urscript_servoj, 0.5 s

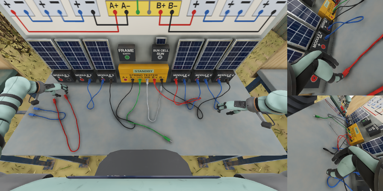R joints 26 95 -62 104 143 -32 -80, 349 -410 89, 13 -6 -99, 42 91 0, 26, tips 12 20 104, 18 58 105, 3 58 105. L joints 23 52 -10 56 109 -71 -59, 494 493 48, 15 9 -98, -66 75 -4, 26, tips 13 -20 104, 18 -58 106, 4 -59 106. Torso joints 390. Base. Head 0 54. Camera 72 0 631, 57 0 -82, 0 -100 0
servoj([0.4466, 1.6533, -1.0795, 1.8179, 2.5000, -0.5650, -1.3938]) # right
rq_move(173) # right
set_thumb([0.012, 0.020, 0.104]) # right
set_index([0.018, 0.058, 0.105]) # right
set_middle([0.003, 0.058, 0.105]) # right
servoj([0.4055, 0.9152, -0.1800, 0.9749, 1.9023, -1.2306, -1.0252]) # left
rq_move(173) # left
set_thumb([0.013, -0.020, 0.104]) # left
set_index([0.018, -0.058, 0.106]) # left
set_middle([0.004, -0.059, 0.106]) # left
set_torso([0.390])
set_base([0.000, 0.000, 0.0000])
set_head([-0.0011, 0.9442])

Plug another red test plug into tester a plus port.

set_thumb([0.013, 0.020, 0.104]) # right
servoj([0.4639, 0.8614, -0.1817, 0.8184, 1.9294, -1.2726, -1.1209]) # left
rq_move(172) # left
set_base([0.000, 0.000, -0.0001])
